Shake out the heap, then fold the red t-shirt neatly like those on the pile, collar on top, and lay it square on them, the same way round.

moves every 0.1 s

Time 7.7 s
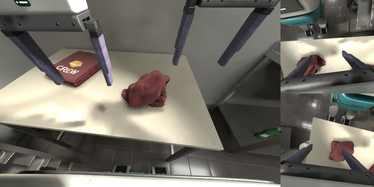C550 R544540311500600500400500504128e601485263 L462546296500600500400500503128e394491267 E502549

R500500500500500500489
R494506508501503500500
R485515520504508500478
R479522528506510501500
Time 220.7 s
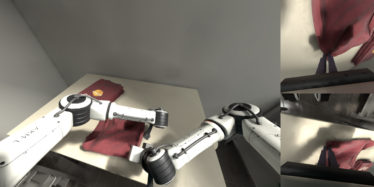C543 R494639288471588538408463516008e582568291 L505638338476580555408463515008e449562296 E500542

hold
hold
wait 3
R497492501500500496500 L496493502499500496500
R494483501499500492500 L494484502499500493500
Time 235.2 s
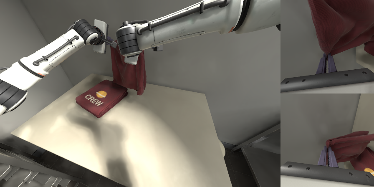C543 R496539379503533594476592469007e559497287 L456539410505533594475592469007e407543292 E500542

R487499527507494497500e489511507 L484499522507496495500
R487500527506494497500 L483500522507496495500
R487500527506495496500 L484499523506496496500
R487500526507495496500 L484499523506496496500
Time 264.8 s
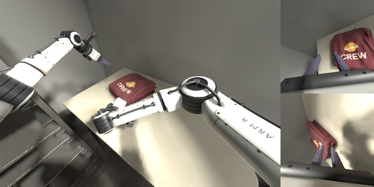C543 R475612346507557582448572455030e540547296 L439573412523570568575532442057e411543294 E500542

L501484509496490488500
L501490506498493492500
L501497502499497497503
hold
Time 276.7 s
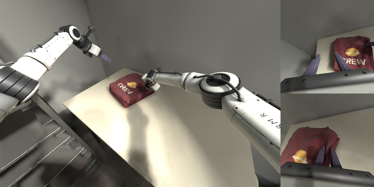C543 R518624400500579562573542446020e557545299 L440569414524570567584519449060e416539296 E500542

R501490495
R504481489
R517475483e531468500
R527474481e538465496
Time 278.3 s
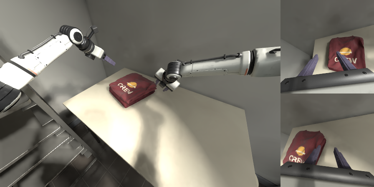C543 R537601375500579562573542446060e590520291 L448568402524570568584520450079e404542291 E500542

R517482474500500500516 L515499482500501500507e509537501
R518481471 L514499481e516542502
R519481469500500500513 L514498479499500500507e520538501
R520480468 L515498478e520532500
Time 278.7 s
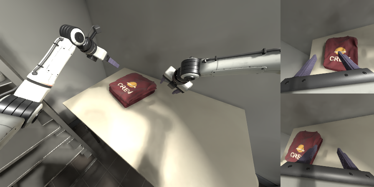C543 R545592362500578562573543447087e602514282 L455567393524570567584520449093e409558291 E500542

R520479468499500499513 L515498478500500500506e520528499
R520479468 L515499479e521525499
R516484474 L513499483e517518499
R509493487 L507500491e509508500
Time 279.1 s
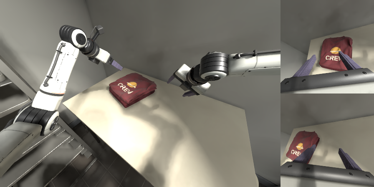C543 R552584350500579562573542447100e613510272 L461566385525569568584520449099e417569290 E500542

R502499497
hold
hold
hold
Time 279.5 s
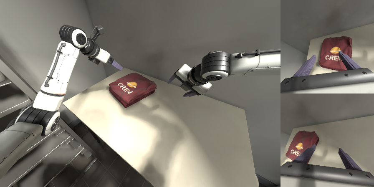C543 R552584350501579561573541446100e613510271 L461566385524570567584520449099e418570290 E500542

L501499500
R501499500 L501499500
L501499500
hold
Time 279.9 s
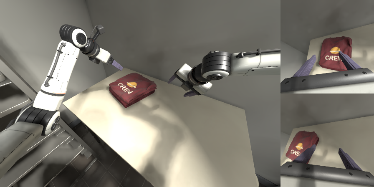C543 R552584350501579561573541446100e614510270 L461566385524570567584520449099e418569290 E500542

hold
hold
hold
hold
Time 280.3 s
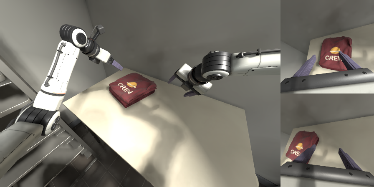C543 R552584350501579561573541446100e614510270 L461566385524570567584520449099e418569290 E500542

hold
hold
hold
hold
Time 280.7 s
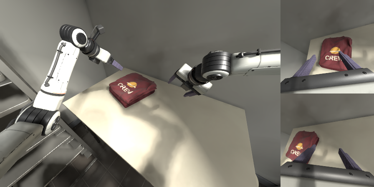C543 R552584350501579561573541446100e614510270 L461566385524570567584520449099e418569290 E500542

done
